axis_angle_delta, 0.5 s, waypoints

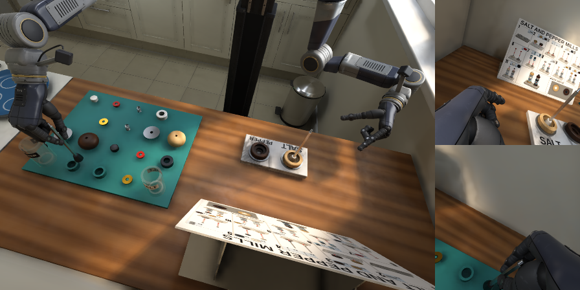R 692 -373 994, 0 21 -98, 100 -1 0, 0, tips 15 37 124, 17 53 125, 7 44 64, -10 41 57, -22 41 51. L 403 389 951, 30 -81 -50, -94 -34 0, 72, tips 15 12 123, 15 -106 124, 6 -44 74, -10 -40 66, -22 -39 59. Base. Camera 928 48 1463, -57 -8 -82, -24 97 7

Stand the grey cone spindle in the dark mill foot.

right position: -4.5 10.3 1.5; rotation: 0.16 0.96 -0.22 2.6; thumb: 0.1 1.0 -0.4; index: 0.1 -1.1 -0.4; middle: 0.0 0.1 -0.1; ring: -0.1 0.1 -0.1; little: 0.0 0.0 0.0
left position: 0.0 0.0 0.0; gripper: 7.2; thumb: 0.0 0.0 0.0; index: 0.0 0.0 0.0; middle: 0.0 0.0 0.0; ring: 0.0 0.0 0.0; little: 0.0 0.0 0.1
base: 0.0 0.0 0.0
